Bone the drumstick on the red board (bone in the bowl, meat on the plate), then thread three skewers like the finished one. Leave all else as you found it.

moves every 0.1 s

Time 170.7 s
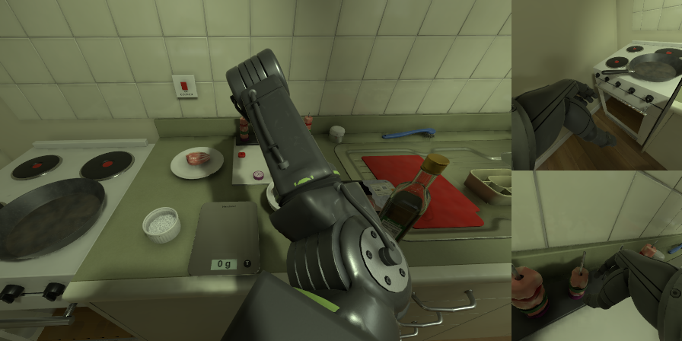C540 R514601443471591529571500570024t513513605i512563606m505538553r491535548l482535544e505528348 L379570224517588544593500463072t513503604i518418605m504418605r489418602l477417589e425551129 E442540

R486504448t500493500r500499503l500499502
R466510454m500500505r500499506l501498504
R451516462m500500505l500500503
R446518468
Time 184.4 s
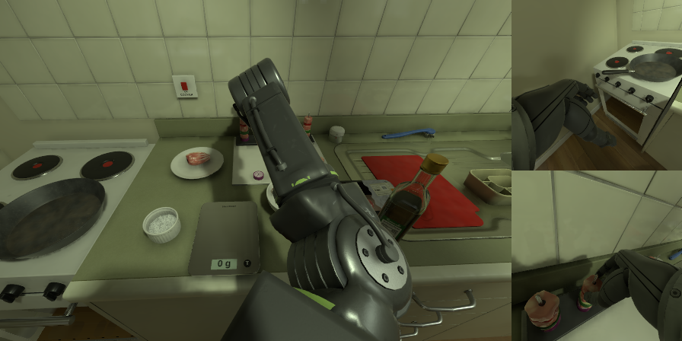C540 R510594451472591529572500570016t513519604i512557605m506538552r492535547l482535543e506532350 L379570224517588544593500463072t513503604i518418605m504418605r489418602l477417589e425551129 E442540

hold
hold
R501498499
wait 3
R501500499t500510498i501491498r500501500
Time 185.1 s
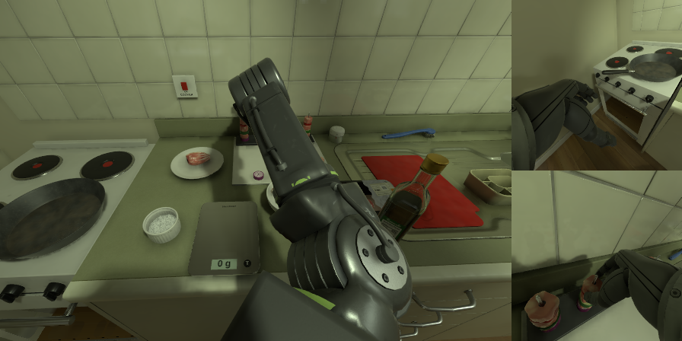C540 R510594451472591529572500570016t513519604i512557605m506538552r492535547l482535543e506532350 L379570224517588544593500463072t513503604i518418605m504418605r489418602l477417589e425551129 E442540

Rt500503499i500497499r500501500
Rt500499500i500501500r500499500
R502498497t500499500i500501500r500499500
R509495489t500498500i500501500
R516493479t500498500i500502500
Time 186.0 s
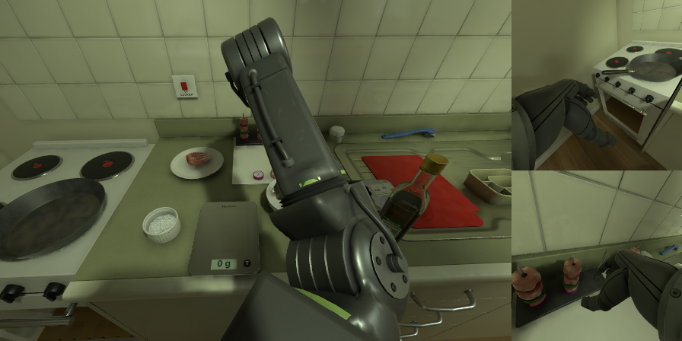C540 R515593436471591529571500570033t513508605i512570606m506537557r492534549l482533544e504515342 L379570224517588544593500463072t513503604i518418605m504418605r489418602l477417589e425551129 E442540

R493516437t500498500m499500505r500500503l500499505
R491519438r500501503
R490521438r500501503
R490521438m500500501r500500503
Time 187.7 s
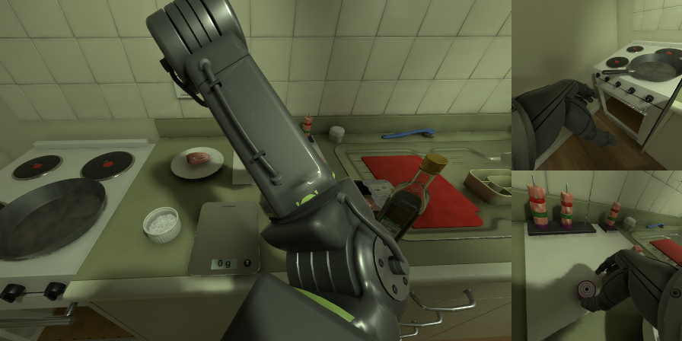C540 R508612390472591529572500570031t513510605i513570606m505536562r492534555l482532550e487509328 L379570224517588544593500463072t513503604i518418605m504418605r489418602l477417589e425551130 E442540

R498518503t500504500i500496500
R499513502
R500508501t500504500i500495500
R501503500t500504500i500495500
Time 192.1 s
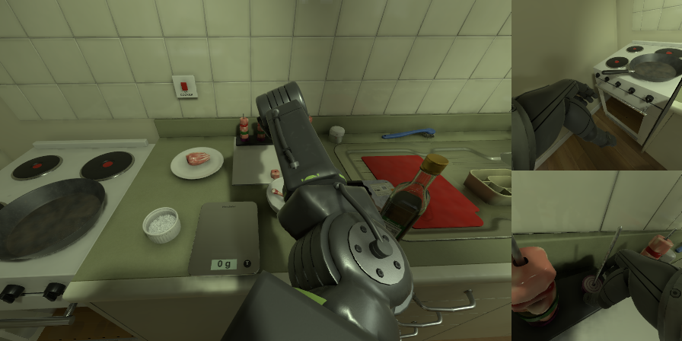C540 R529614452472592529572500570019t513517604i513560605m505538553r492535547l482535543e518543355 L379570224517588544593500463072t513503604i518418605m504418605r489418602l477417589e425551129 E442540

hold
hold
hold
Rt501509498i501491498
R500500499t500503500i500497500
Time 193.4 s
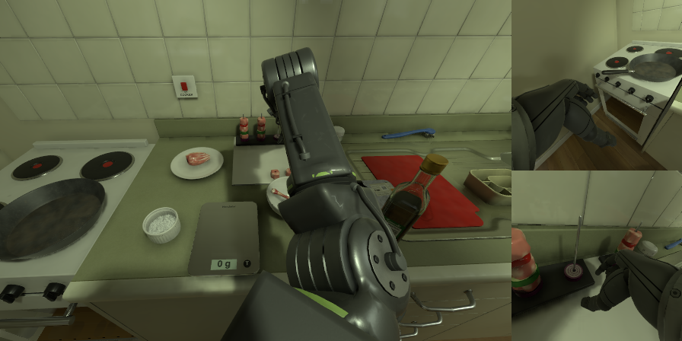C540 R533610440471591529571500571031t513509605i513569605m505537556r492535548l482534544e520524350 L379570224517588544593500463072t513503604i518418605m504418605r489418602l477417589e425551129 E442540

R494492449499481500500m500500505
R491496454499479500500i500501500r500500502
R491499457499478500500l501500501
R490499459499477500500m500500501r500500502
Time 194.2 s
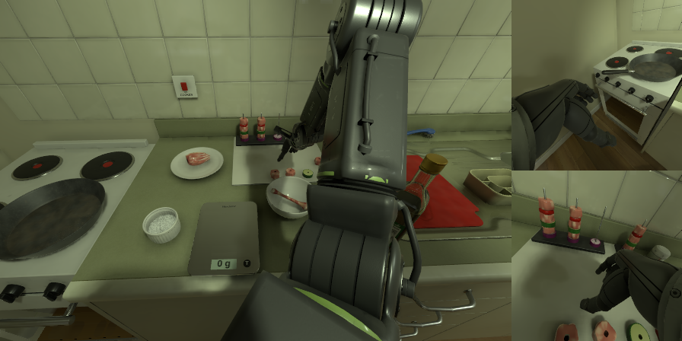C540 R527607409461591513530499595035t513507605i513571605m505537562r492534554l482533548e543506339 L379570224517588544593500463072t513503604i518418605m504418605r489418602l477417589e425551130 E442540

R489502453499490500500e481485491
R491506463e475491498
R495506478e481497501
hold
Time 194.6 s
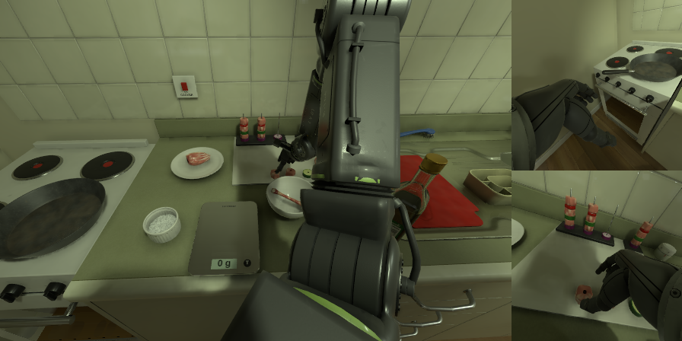C540 R524609393460591508519500598035t513507605i513572605m505537562r492534555l482533550e537502337 L379570224517588544593500463072t513503604i518418605m504418605r489418602l477417589e425551130 E442540

hold
hold
hold
R498507500t500502500i500497500e490506507
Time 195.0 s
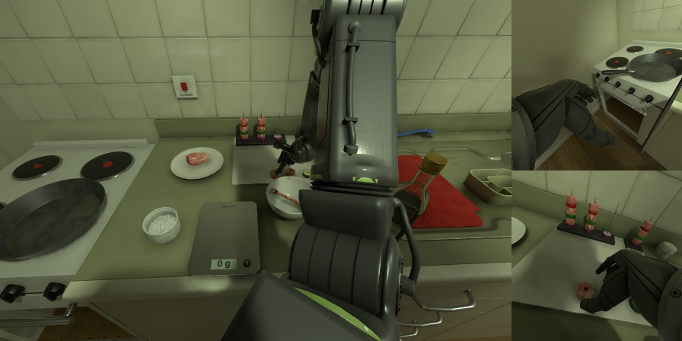C540 R524609392460591507519500598035t513507605i513572605m505537562r492534555l482533550e536502337 L379570224517588544593500463072t513503604i518418605m504418605r489418602l477417589e425551130 E442540

R495515500t500505500i500495500e482512512
R495520501i500495500e482516515
R496518501t500504500i500495500
R498512500t500504500i500495500
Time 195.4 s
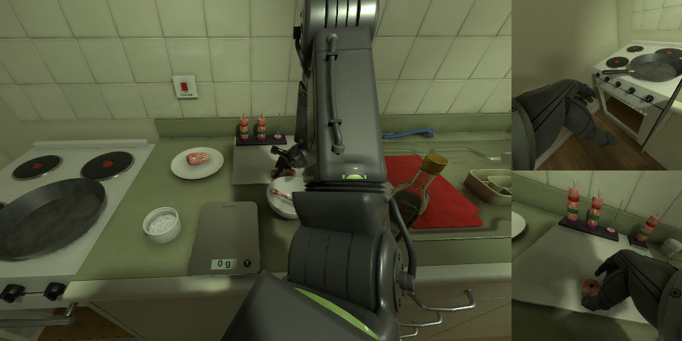C540 R522615393460591507519500598028t513511605i513566605m505537562r492534555l482533550e531507341 L379570224517588544593500463072t513503604i518418605m504418605r489418602l477417589e425551130 E442540

R500507499t500504500i500495500
Rt500504500i500495500
Rt500504500i500495500
Rt500504500i500495500
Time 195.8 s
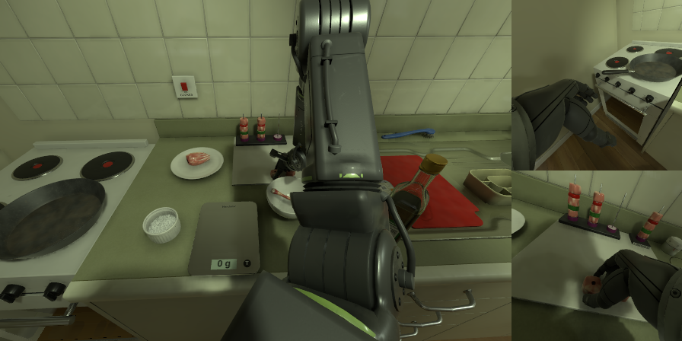C540 R522617393460591507519500598020t513516605i513560605m505537562r492534555l482533550e530508342 L379570224517588544593500463072t513503604i518418605m504418605r489418602l477417589e425551130 E442540

Rt500504500i500495500
Rt500502500i500497500
R501497499t500504499i501496499
R501484501t500509498i501492498m500500498r500500498l500500498
R502469505500501500500t500513497i501488496m500500497l501500498e498479483
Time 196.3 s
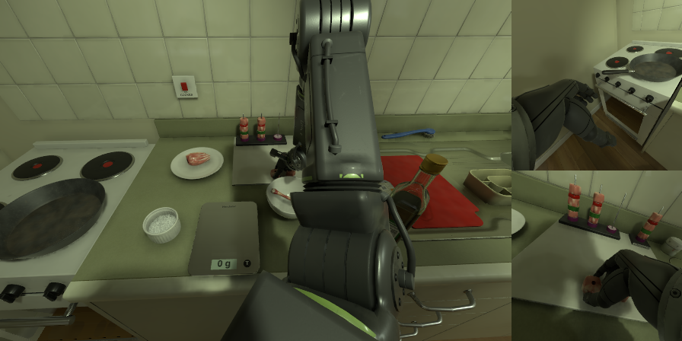C540 R522615393460591507519500598017t513518604i513558605m505537562r492534555l482533550e530507341 L379570224517588544593500463072t513503604i518418605m504418605r489418602l477417589e425551129 E442540

R503458515500505500500i501489497r500500497e495474478
R504454527500510500500t501512498i501488497m500500497l501500498
R505458540500515500500r500500498
R506463548500518500500m500500497r500500498l500500498
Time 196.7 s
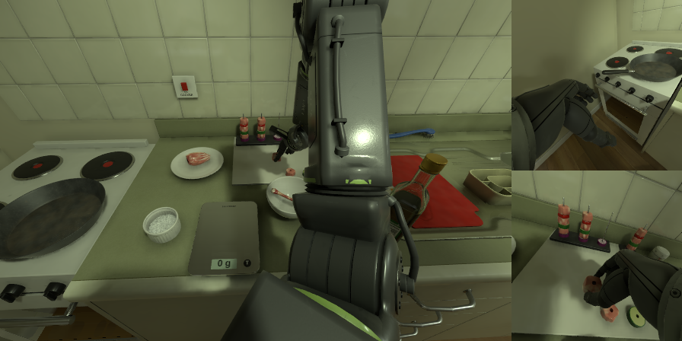C540 R523601401461591511528501596015t513519604i512557605m505537558r492534552l483533547e530499335 L379570224517588544593500463072t513503604i518418605m504418605r489418602l477417589e425551130 E442540

R507468552500520500500
R507469554501520500500m500500497r500500498l500500498
R506469554501521500500
R506469553501521500500m500500498r500500498l500501498
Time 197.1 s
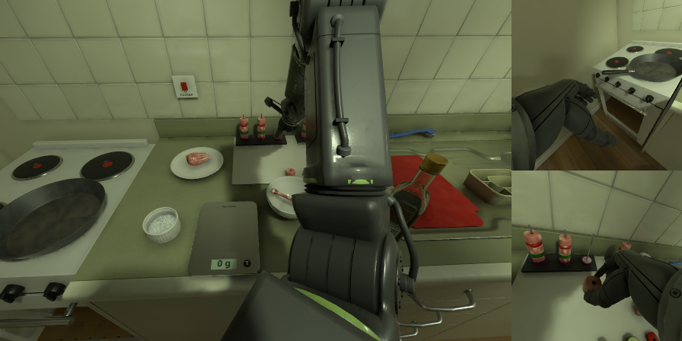C540 R525590420465591520550501587015t513519604i512557605m505537555r492534550l482533545e528500335 L379570224517588544593500463072t513503604i518418605m504418605r489418602l477417589e425551130 E442540

R506469553501520500500
R506472554501519500500m500501498r500501498e488526521
R507481557501515500500e493538528
R506492557500510500500
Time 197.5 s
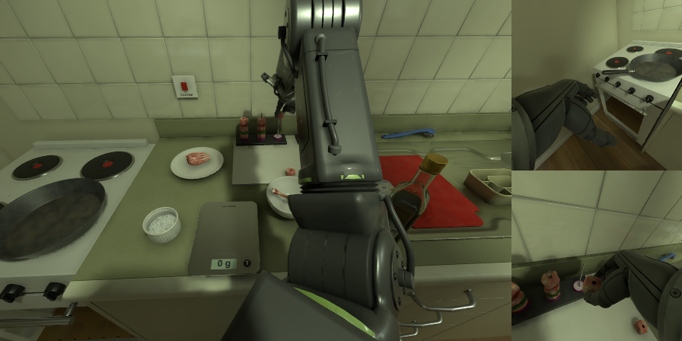C540 R527580439470592527568501573016t513519604i512557605m505538553r492535548l482534544e526508342 L379570224517588544593500463072t513503604i518418605m504418605r489418602l477417589e425551130 E442540

R507502546
R507507532501502500500e500541522
R505506517e497525512
R502503506r499501499l500501499
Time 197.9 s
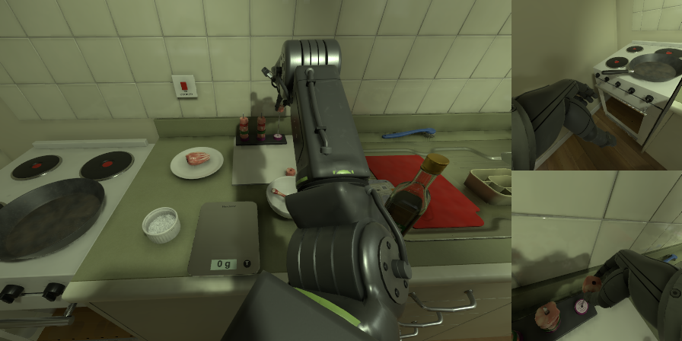C540 R529581452471592528572501570016t513519604i512557605m505538553r492535548l482534544e526523350 L379570224517588544593500463072t513503604i518418605m504418605r489418602l477417589e425551129 E442540

hold
hold
hold
R501500499
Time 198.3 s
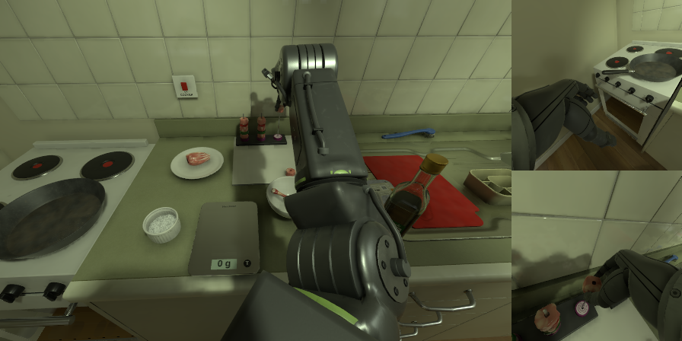C540 R529582453471591529571500570016t513519604i512557605m505538553r491536547l482535543e526524350 L379570224517588544593500463072t513503604i518418605m504418605r489418602l477417589e425551129 E442540

R501501498
R501504498
R501509498e494504502
R501521498e489511504
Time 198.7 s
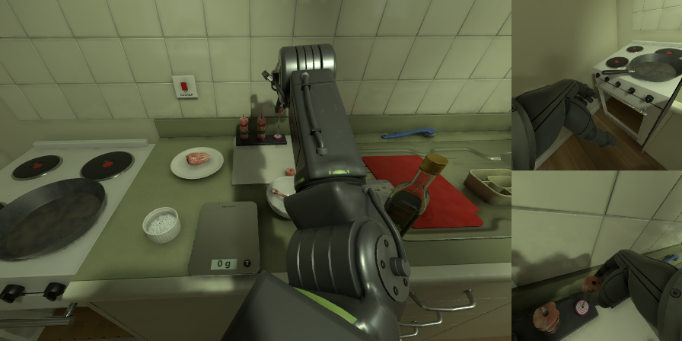C540 R529584453471591529571500570016t513519604i512557605m505538553r491536547l482535543e526524351 L379570224517588544593500463072t513503604i518418605m504418605r489418602l477417589e425551129 E442540

R501535498
R501549499
R501557499
R501554499
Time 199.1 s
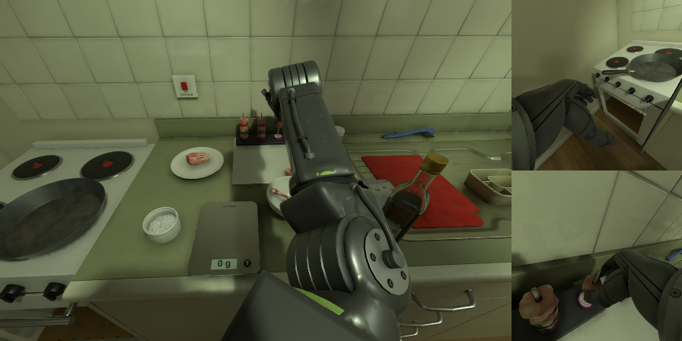C540 R529598453472592529571500570016t513519604i512557605m505538553r491536547l482535543e522532353 L379570224517588544593500463072t513503604i518418605m504418605r489418602l477417589e425551129 E442540

R501545498e492531507
R501527498
R501512498
hold
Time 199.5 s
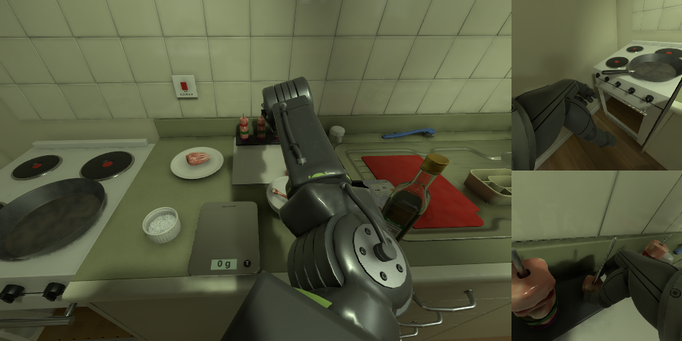C540 R529611453471591529571500570016t513519604i512557605m505538553r491536547l482535543e520540355 L379570224517588544593500463072t513503604i518418605m504418605r489418602l477417589e425551129 E442540

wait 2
R500500499t500509498i501491498
Rt500503500i500497500
Rt500499500i500501500
R502499498t500498500i500501500
R509496490t500498500i500501500
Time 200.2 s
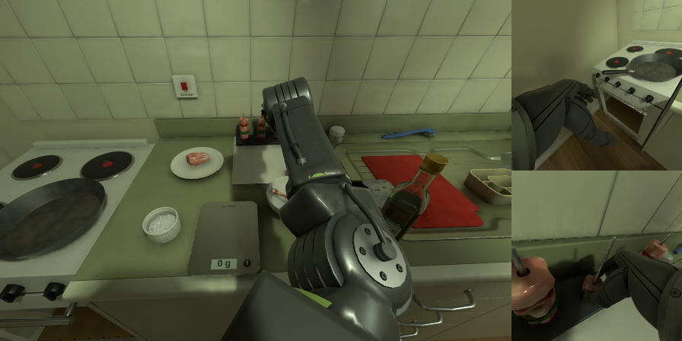C540 R529611453471591529571500570018t513517605i512558605m505538553r491536547l482535543e520540355 L379570224517588544593500463072t513503604i518418605m504418605r489418602l477417589e425551130 E442540

R516493480t500498500i500502500
R517492464t500495500i500507500m500500501r500500501l500500501
R516492451t500490500i500512500m500499505r500498503l501498502
R516494443i501511500m500498506r500499505l500499503
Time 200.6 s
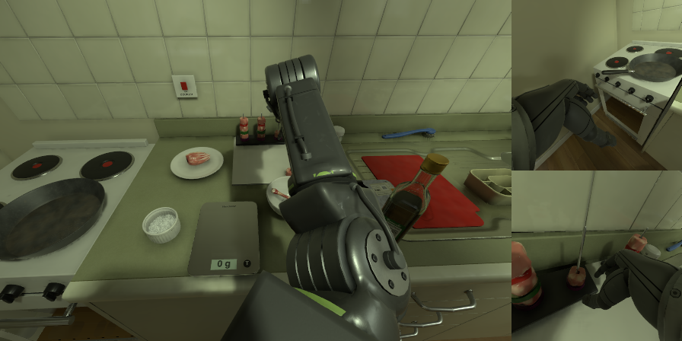C540 R534609443471591529571500570027t513512605i512565606m505537554r491535548l482534544e521527351 L379570224517588544593500463072t513503604i518418605m504418605r489418602l477417589e425551129 E442540

R518496439m500499506r500499503l501498504
R521498439i500503500m500500505r500500502l500499505
R523499439r500500502
R525499440m500500502
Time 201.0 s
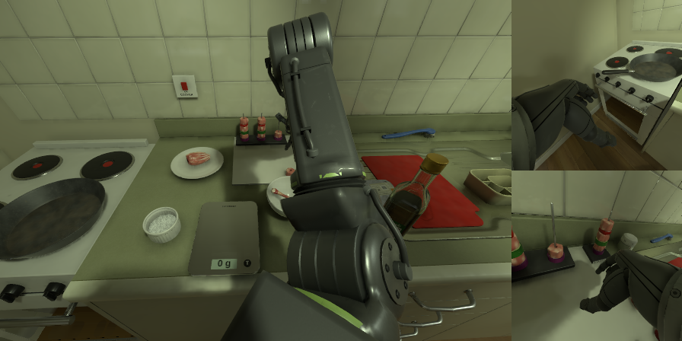C540 R541608422471591529571500570036t513506605i512572606m505536561r491534552l482532549e522513345 L379570224517588544593500463072t513503604i518418605m504418605r489418602l477417589e425551130 E442540

R525500440m500500501r500500502e514474484
R524499440r500500502e517477484
R524500442e518480486
R520504452r500500502e515488491
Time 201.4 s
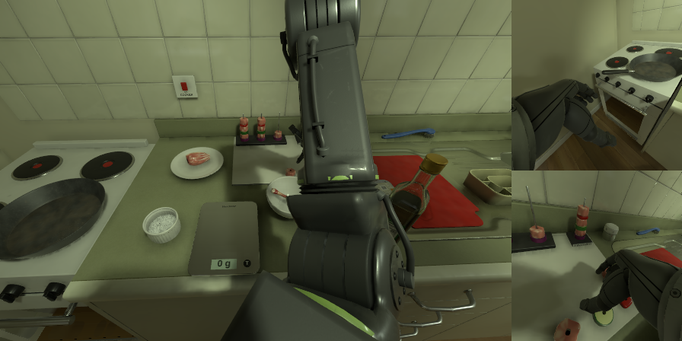C540 R548608404471591529571500570036t513506605i512572606m505536562r491534554l482532550e527505340 L379570224517588544593500463072t513503604i518418605m504418605r489418602l477417589e425551130 E442540

R514507465e511496496
R508507480
hold
hold
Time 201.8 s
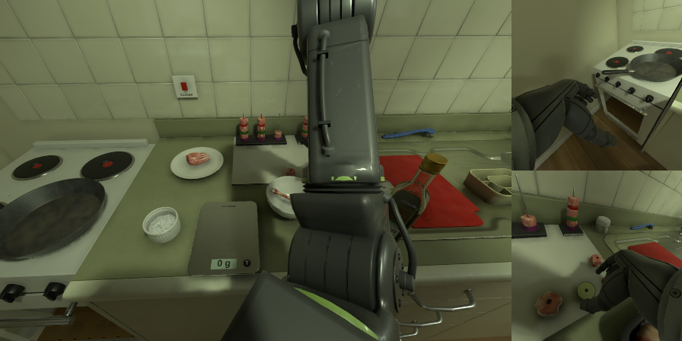C540 R553610393471591529571500570036t513506605i512572606m505536562r491534556l482532550e530504339 L379570224517588544593500463072t513503604i518418605m504418605r489418602l477417589e425551130 E442540

hold
hold
R500507501t500504500i500496500
R498515503
R497519504t500504500
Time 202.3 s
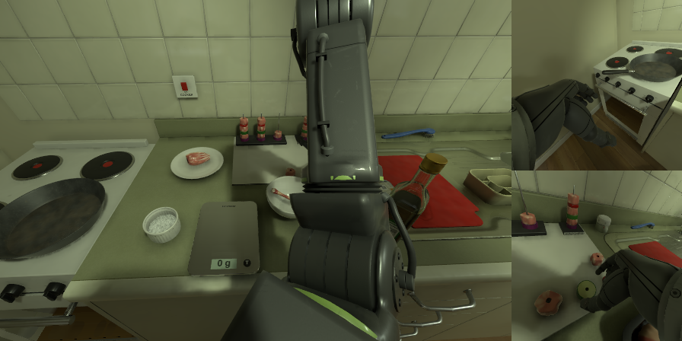C540 R553611393471591529571500570033t513507605i512571606m505536562r491534556l482532550e530506340 L379570224517588544593500463072t513503604i518418605m504418605r489418602l477417589e425551130 E442540

R497518503t499504500i500496500
R498513502i500495500
R500507500t500504500i500495500
Rt500504500i500495500
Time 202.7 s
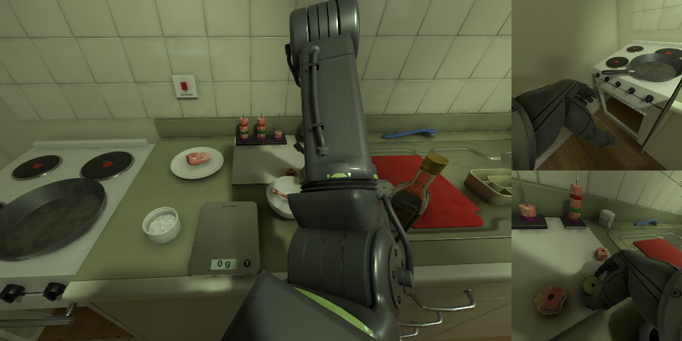C540 R551617394471591529571500570026t512512605i512565606m505536562r491534556l482532550e529510343 L379570224517588544593500463072t513503604i518418605m504418605r489418602l477417589e425551129 E442540

Rt500504500i500494500
Rt500504500i500494500
Rt500501500i500496500
Rt501505499i501495499r500500499
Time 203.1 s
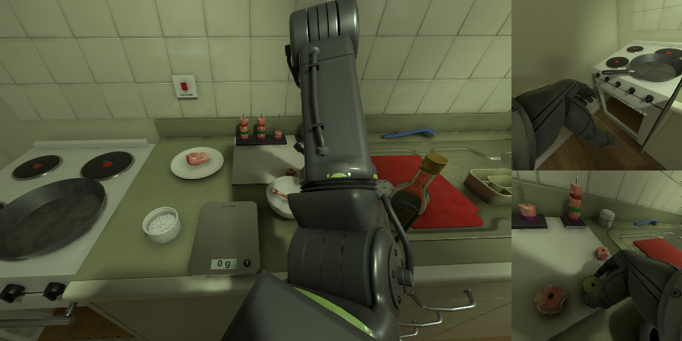C540 R551617394471591529571500570021t512514605i512560606m505536562r491534556l482532550e529510343 L379570224517588544593500463072t513503604i518418605m504418605r489418602l477417589e425551130 E442540

R501497500t501510498i501491498m500500498r500500498l501501499
R500484501t501513498i502488497m500500497l501501498
R499468505r500500497e498476483
R494457515t501513498i502487497m500500497l501500498e495471478
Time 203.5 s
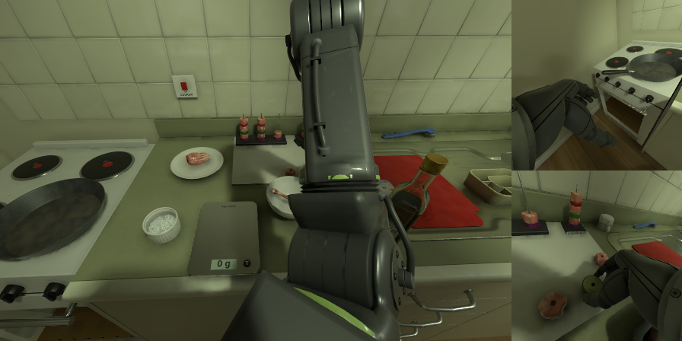C540 R551611395471591529571500570019t513516604i513559605m505536559r491534553l482533548e528507341 L379570224517588544593500463072t513503604i518418605m504418605r489418602l477417589e425551129 E442540

R490454528i501487497r500500498l500500498e493475479
R485458540m500500497r500500498e490485486
R482464549e490495494
R480468552m500500497r500500498l500501498e490502501
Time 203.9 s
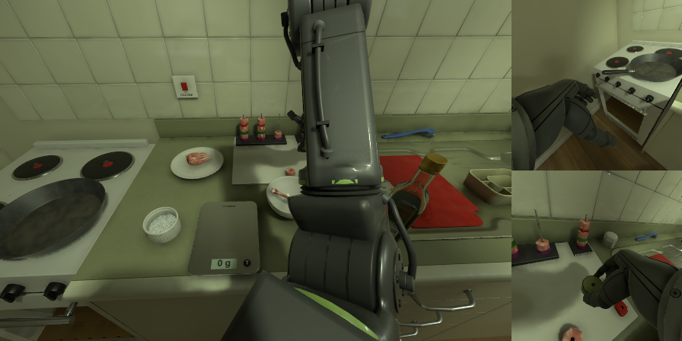C540 R546598407471592528571501570019t513516605i513559605m505537556r492534551l482533546e526500336 L379570224517588544593500463072t513503604i518418605m504418605r489418602l477417589e425551130 E442540

R480469554
R480469553m500500498r500500498
R480469553m500501498r500501498l500501498
R480470553
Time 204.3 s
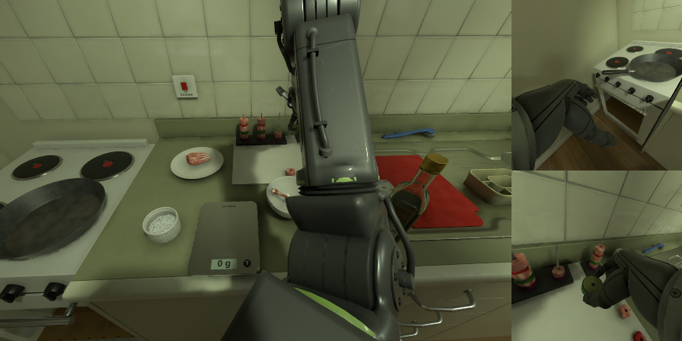C540 R538586428472592528571501570019t513516605i512559605m505537553r492534549l482535544e524503338 L379570224517588544593500463072t513503604i518418605m504418605r489418602l477417589e425551130 E442540

R481472553e494524519
R480480555e494534524
R479490554r500501499
R483501545
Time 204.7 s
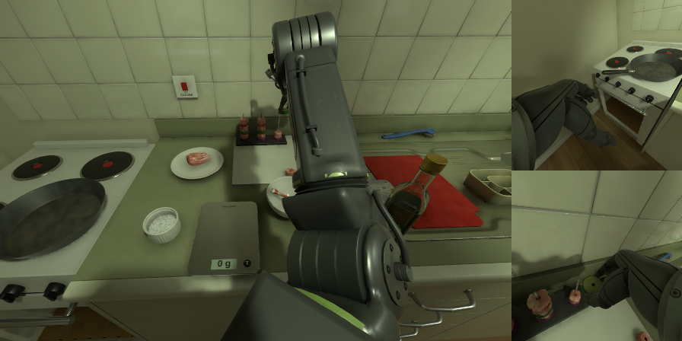C540 R531580447472592528571501570019t513516605i512559605m505538553r492535548l482535543e523514346 L379570224517588544593500463072t513503604i518418605m504418605r489418602l477417589e425551129 E442540

R489507531
R496507516
hold
hold
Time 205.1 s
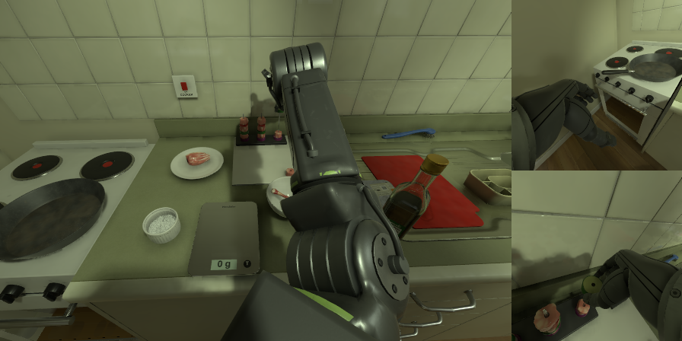C540 R529582453472592528571501570019t513516605i512559605m505538553r492536547l482535543e523524350 L379570224517588544593500463072t513503604i518418605m504418605r489418602l477417589e425551129 E442540

hold
hold
hold
R501501498
R501504498
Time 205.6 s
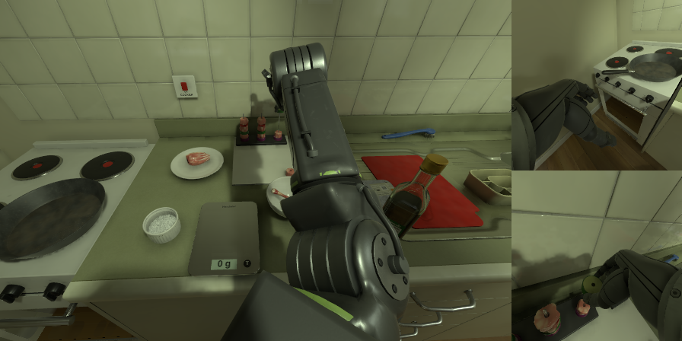C540 R529583453471591529571500570019t513516605i512559605m505538553r492536547l482535543e523524351 L379570224517588544593500463072t513503604i518418605m504418605r489418602l477417589e425551129 E442540

R501509498
R500519498
R500529499
R500540499
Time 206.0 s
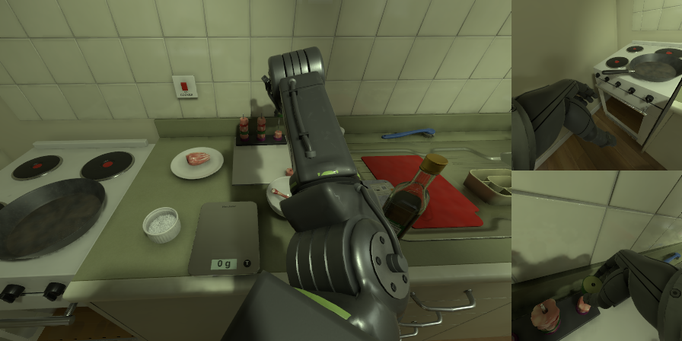C540 R528589453471591529571500570019t513516605i512559605m505538553r492536547l482535543e522527352 L379570224517588544593500463072t513503604i518418605m504418605r489418602l477417589e425551129 E442540

R501546499
R502543498
R502535498
R501520498
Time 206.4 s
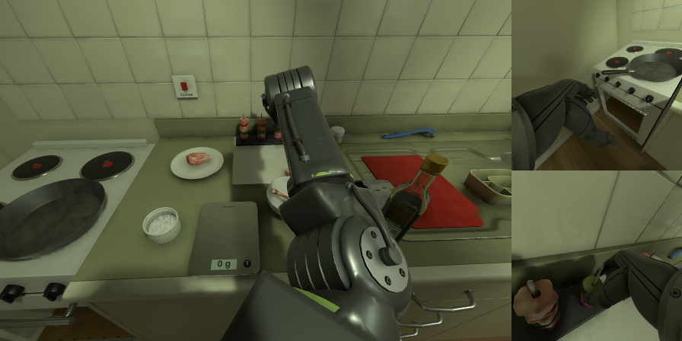C540 R529604453472592529571500570019t513516605i512559605m505538553r492536547l482535543e521535354 L379570224517588544593500463072t513503604i518418605m504418605r489418602l477417589e425551129 E442540

R501509498
hold
hold
hold
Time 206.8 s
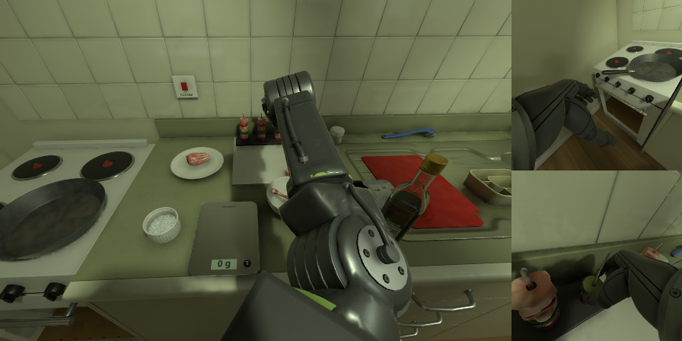C540 R529606453471591529571500570019t513516605i512559605m505538553r492536547l482535543e521537354 L379570224517588544593500463072t513503604i518418605m504418605r489418602l477417589e425551129 E442540

R500500500t500510498i501491498
Rt500503500i500497500
Rt500499500i500501500
R502499497t500499500i500501500
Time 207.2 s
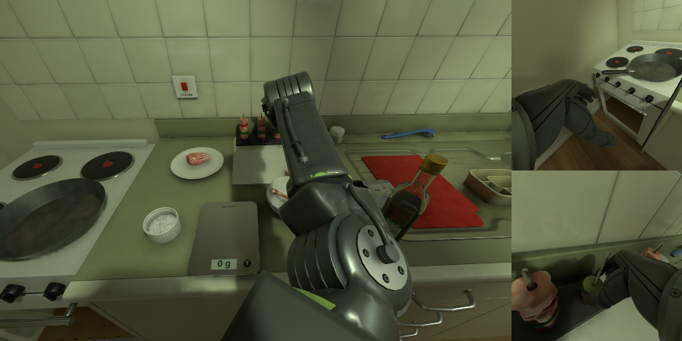C540 R529606453471591529571500570021t513515605i512560606m505538553r492536547l482535543e521537354 L379570224517588544593500463072t513503604i518418605m504418605r489418602l477417589e425551129 E442540

R508497491t500498500i500502500
R515494482t500498500i500502500
R517493468t500495500i500507500m500500501r500500501l500500501
R517494457t500492500i500510500m500499505r500499504
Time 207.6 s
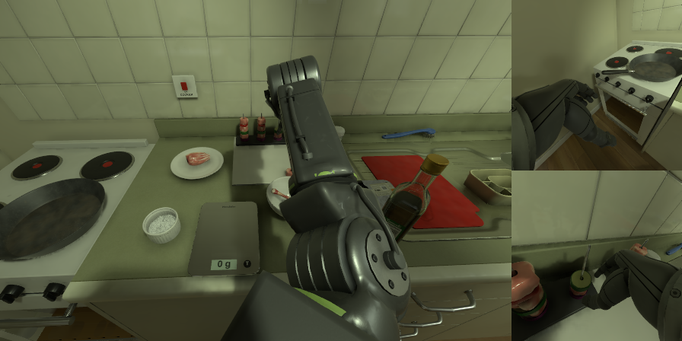C540 R533605446471591529571500570027t513511605i512565606m505537553r492536548l481535543e522530352 L379570224517588544593500463072t513503604i518418605m504418605r489418602l477417589e425551129 E442540

R520497451t500494500m500500505r500499503l501498504
R527500451m500500505r500499506l501497504
R535503454m500500505r500499504l501499504
R542504458r500499504l500500503
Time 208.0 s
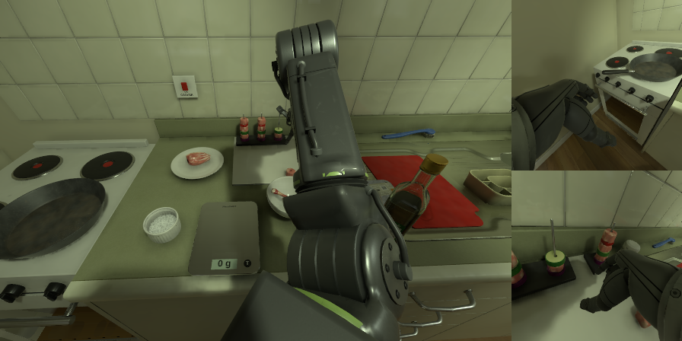C540 R543605430471591529571500570035t513507605i512572606m505537560r492534554l482533548e525517347 L379570224517588544593500463072t513503604i518418605m504418605r489418602l477417589e425551130 E442540

R546504460r500500502l500500502
R546504461m500500501
R546504462m500500501l500500501
R543504464t500501500
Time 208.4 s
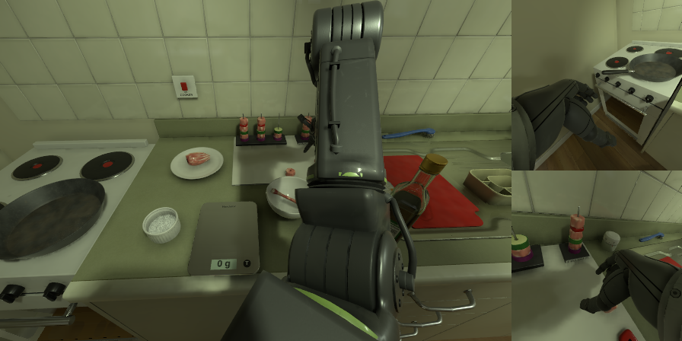C540 R558606417471591529571500570035t513506605i512572606m505537562r492534555l482533550e536511343 L379570224517588544593500463072t513503604i518418605m504418605r489418602l477417589e425551130 E442540

R535507470
R525509479
R514508488
hold
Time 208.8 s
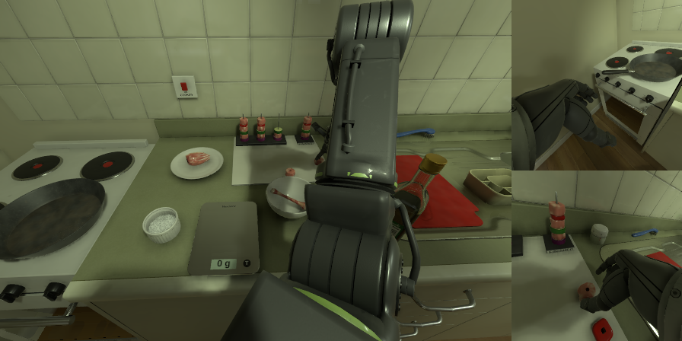C540 R566609410471591529571500570034t513507605i512572606m505537562r492534555l482533550e544510341 L379570224517588544593500463072t513503604i518418605m504418605r489418602l477417589e425551130 E442540

hold
hold
hold
R499507501t500502500i501498500
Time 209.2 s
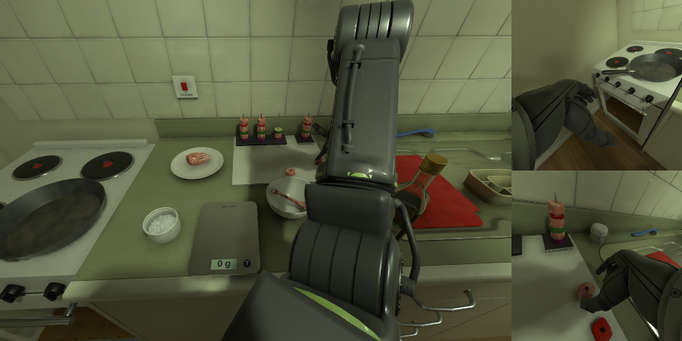C540 R567609410471591529571500570034t513507605i512572606m505537562r492534555l482533550e545510341 L379570224517588544593500463072t513503604i518418605m504418605r489418602l477417589e425551130 E442540

R497514503t500504500i501496500e499511508
R497519503i500496500e498515510
R498517503t500504500i500496500e498514509
R499512501t500504500i500495500e498510506
